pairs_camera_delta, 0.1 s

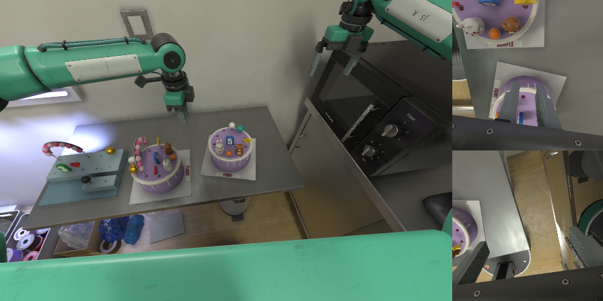R 337 -259 559, -1 61 79, 100 -5 5, 110. L -142 -111 584, 0 61 80, 5 -79 61, 22. Base. Camera 633, 0 -61 -79

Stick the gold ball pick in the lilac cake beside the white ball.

R: position x=+0 y=+0 z=+0 | L: position x=-55 y=-3 z=-3 rotation rx=-0.1 ry=-1.4 rz=-1.8 | base forward=+0 left=+0 turn_left=+0.0
